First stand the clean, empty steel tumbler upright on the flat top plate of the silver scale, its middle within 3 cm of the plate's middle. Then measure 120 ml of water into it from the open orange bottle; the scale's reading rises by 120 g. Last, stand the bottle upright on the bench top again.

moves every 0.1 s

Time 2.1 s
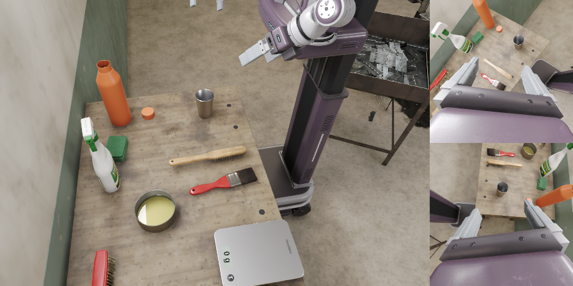C549 R495634522503573432413469463094e523530562 L530622431438573529570534562094e573523451

R501499501 L501499501
L499503503499503499500
L498508507498509497500
R500500500 L495515512496516494500
L493519515494523491500
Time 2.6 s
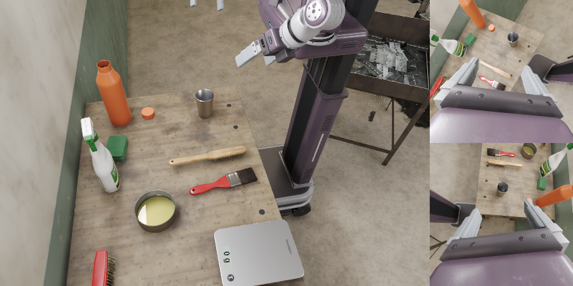C549 R496634522503573432413469463094e523530562 L528627434448578535581532549094e571523449

L492523517492530488500
L491524517490535487500
L491525516487538488500
L491524515484538490500
L490524514482538493500
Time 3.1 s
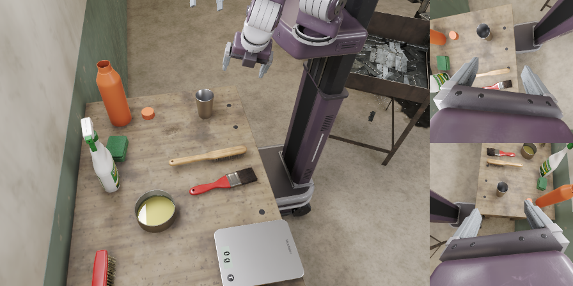C549 R495634522503573432413469463094e523530562 L523640441492593535597515483094e555527446

L489524513480537496500
L488525513478537500500
L487525513478537504500
L484529518481535510500
L481534524486533517500
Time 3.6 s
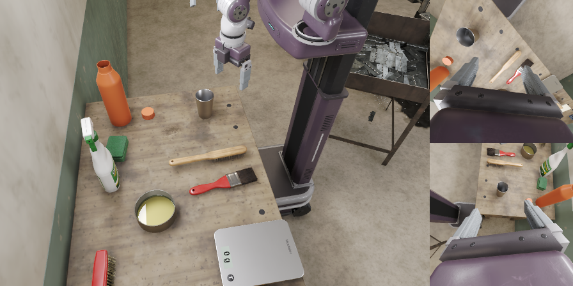C549 R495634522503573432413469463094e523530562 L515655449498600500565501424094e541531456

L481538529490531521500
L484538530492530523500
L486538534493529523500
L489539536493528524500
L491537534494526522500
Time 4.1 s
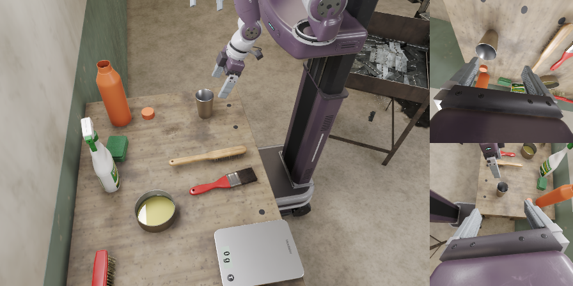C549 R495634522503573432413469463094e523530562 L506675466459591497515504401094e522551466

L493534531495522519500
L495527524497517514500
L497519516498511509500
L499510508499506505500
hold
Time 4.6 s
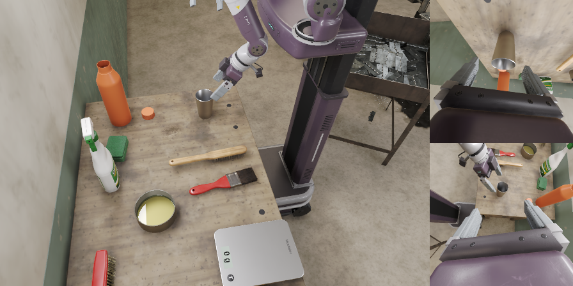C549 R495634522503573432413469463094e523530562 L503686476443582505492500400094e514573475

hold
hold
L501500499
hold
L500501499
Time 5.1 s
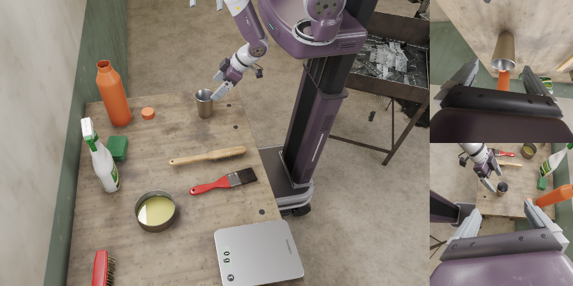C549 R495634522503573432413469463094e523530562 L503686476443582505492500400094e514574475

L495507498500499499500
L489515498500499497500
L484526498500499495500
L481532499499499494500
L483529500
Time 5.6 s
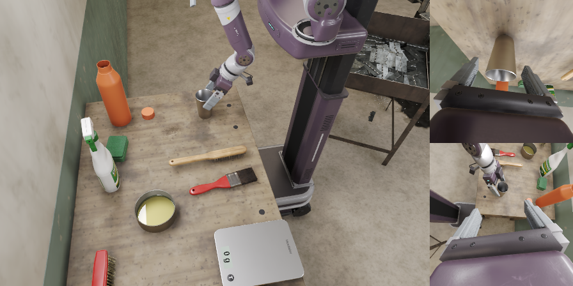C549 R495634522503573432413469463094e523530562 L495698475449586503494500400094e510580474

L487523501
L491517501
L494512500
L497506500
hold
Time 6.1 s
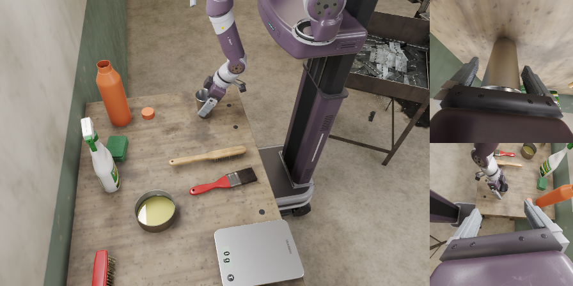C549 R495634522503573432413469463094e523530562 L491705475449586503494500400094e508588474

hold
L501499500500500500460
L501499500500500500460
L501499500500500500460
L501499500500500500490
L501497500500500500490
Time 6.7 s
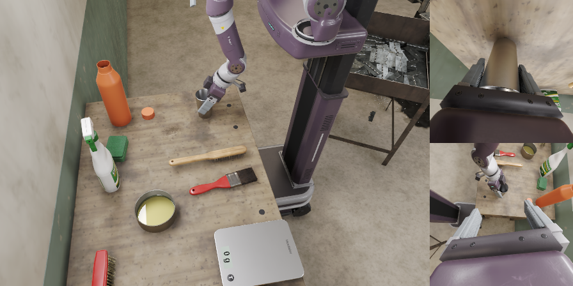C549 R495634522503573432413469463094e523530562 L491705475449586503494500400069e508588474

L501490500500500500490
L501480499
L501468499
L501462500
L501467500
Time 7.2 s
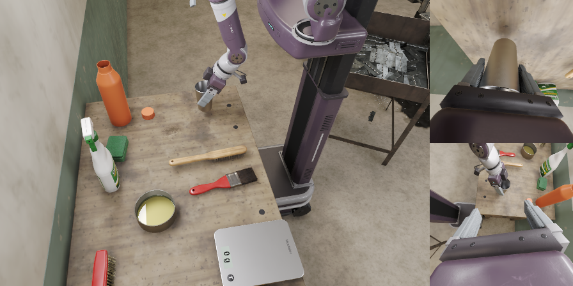C549 R495634522503573432413469463094e523530562 L491694475449586503494500400070e511576474

L501477500
L500488500
L500495500
hold
hold
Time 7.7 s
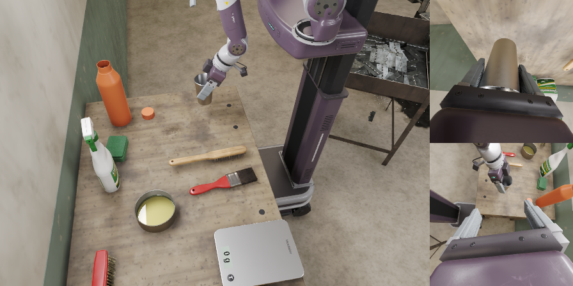C549 R495634522503573432413469463094e523530562 L491688475450586503494500400069e513569474

hold
hold
L502499500
hold
hold
L502499498
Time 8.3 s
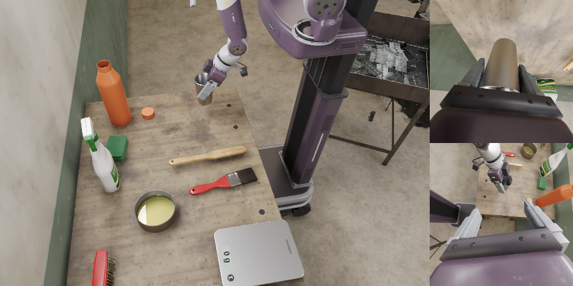C549 R495634522503573432413469463094e523530562 L491688475449586503494500400069e513569474

L504499490500497500500
L507499479500493501500
L510499464500488501500
L513499453500484500500
L515499447500481500500
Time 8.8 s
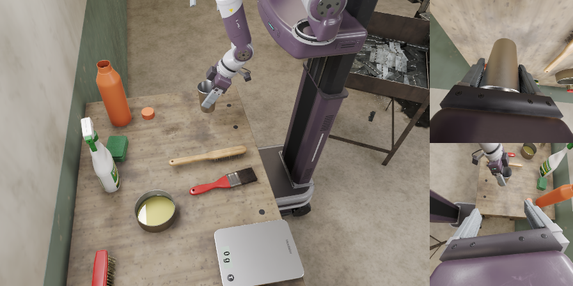C549 R495634522503573432413469463094e523530562 L495687462449586496509500400069e513570463

L516499445500480500500
L517499445499480500500
L517499445499479500500
L517499445499479500500
L517499444499479499500
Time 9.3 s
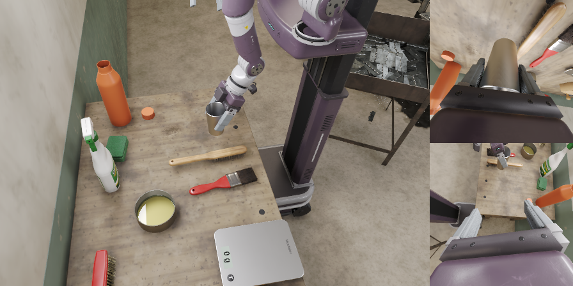C549 R495634522503573432413469463094e523530562 L503687434453586478543501410069e520570441

L518499443499480499500
L518499442500480500500
L518499441500481500500
L518499442499482500500
L518498442499483500500
